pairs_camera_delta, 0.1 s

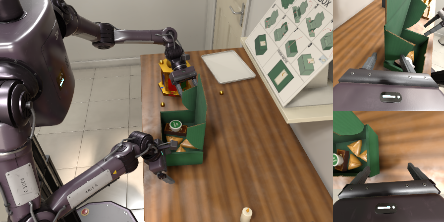R 10 205 1048, 44 50 74, 10 80 -60, 110. L 108 -69 1233, 36 92 -15, -91 31 -29, 66. Base. Camera 1796, -4 -74 -67

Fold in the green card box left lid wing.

R: position x=-1 y=+6 z=+5 rotation rx=-0.1 ry=-0.1 rz=+0.0 grip=+1 | L: position x=+1 y=+2 z=-3 rotation rx=+0.0 ry=+0.2 rz=+0.2 grip=-3 | base forward=+0 left=+0 turn_left=+0.0
